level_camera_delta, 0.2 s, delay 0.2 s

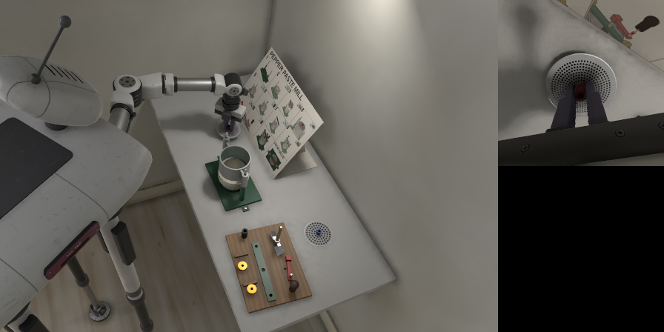R 35 1266 1168, 0 100 0, 91 0 -40, 15. Camera 1304, 7 79 61, 100 -9 0

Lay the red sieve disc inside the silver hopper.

R503395469500501500485
